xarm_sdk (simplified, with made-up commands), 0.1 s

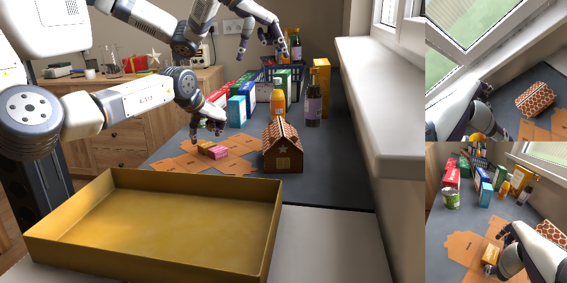R 440 76 52, -22 20 -96, 68 74 0, 42, tips 15 8 124, 15 85 125, 6 44 66, -10 42 58, -22 40 54. L 602 106 263, 0 0 -100, -100 0 0, 72, tips 15 12 123, 15 -105 124, 6 -44 74, -10 -40 67, -21 -39 59. Base. Camera 677 -716 369, -25 89 -38, 97 23 -9
right.set_servo_cartesian([439.8, 75.8, 52.2, 179.9, -17.2, 137.3])
right.set_gripper_position(371)
right.move_thumb(15.1, 7.6, 124.2)
right.move_index(15.1, 85.2, 125.3)
right.move_middle(6.4, 43.8, 66.5)
right.move_ring(-10.2, 41.8, 57.8)
right.move_little(-22.2, 40.3, 53.6)
left.set_servo_cartesian([602.4, 106.1, 263.0, 180.0, 0.0, -90.0])
left.set_gripper_position(636)
left.move_thumb(15.1, 12.3, 123.0)
left.move_index(14.9, -105.4, 123.6)
left.move_middle(6.0, -43.7, 74.2)
left.move_ring(-10.1, -40.0, 66.6)
left.move_little(-21.1, -39.3, 59.5)
base.move(0.0, 0.0, 0.0)

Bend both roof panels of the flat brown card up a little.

right.set_servo_cartesian([410.0, 102.9, 56.6, 179.8, -11.0, 137.4])
right.set_gripper_position(391)
right.move_thumb(15.2, 5.4, 124.1)
right.move_index(15.2, 87.7, 125.2)
right.move_middle(6.4, 43.3, 72.9)
right.move_ring(-10.3, 40.8, 61.7)
right.move_little(-21.1, 39.4, 58.6)
left.set_servo_cartesian([602.3, 106.5, 263.0, 180.0, 0.0, -90.0])
left.set_gripper_position(635)
left.move_thumb(15.1, 12.0, 123.1)
left.move_index(14.8, -105.7, 124.2)
left.move_middle(6.1, -43.9, 74.5)
left.move_ring(-10.2, -40.3, 66.8)
left.move_little(-20.9, -39.3, 59.5)
